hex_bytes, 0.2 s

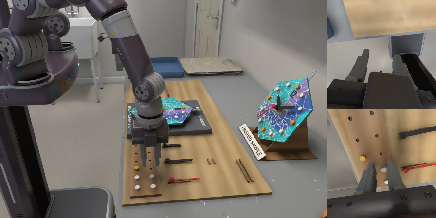R -35 469 598, 0 100 1, 100 0 9, 25. L -200 400 1228, 0 100 0, -19 0 -98, 51. Base. Camera 530, 0 46 89, 100 0 0

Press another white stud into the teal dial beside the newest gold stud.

73B80D885800800800BC18018057FE800800800764800800800
